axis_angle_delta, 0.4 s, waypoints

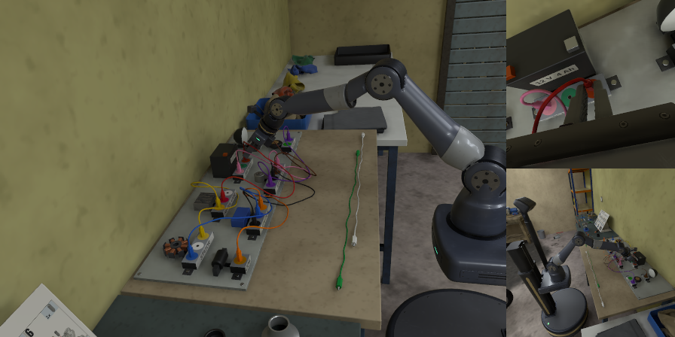R 777 -161 60, 63 -6 -78, -11 -99 -1, 12. Base. Camera 372 1089 684, 26 -85 -46, -96 -24 -11

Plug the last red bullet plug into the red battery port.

position: 0.0 0.0 -1.1; rotation: 0.23 0.97 0.04 0.1; gripper: 0.0
base: 0.0 0.0 0.0
